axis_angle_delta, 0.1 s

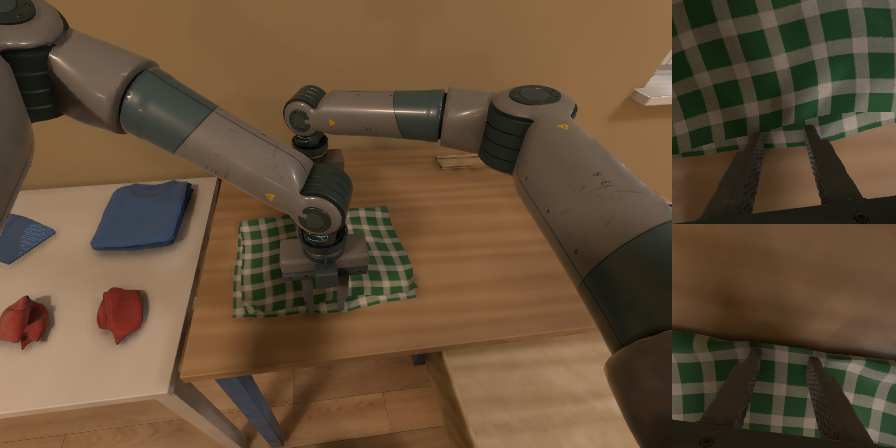R 665 -11 859, 0 0 -100, 2 -100 0, 49. L 432 -19 857, 0 0 -100, 2 -100 0, 43. Base. Head -6 46. Camera 137 -8 1377, 69 -7 -72, -10 -100 0

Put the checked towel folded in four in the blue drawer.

right position: 0.0 0.0 -0.7; rotation: 0.72 -0.65 0.22 0.1
left position: 0.0 0.0 -0.6; rotation: -0.30 -0.95 -0.06 0.1
base: 0.0 0.0 0.0
head: 0.0 -0.1
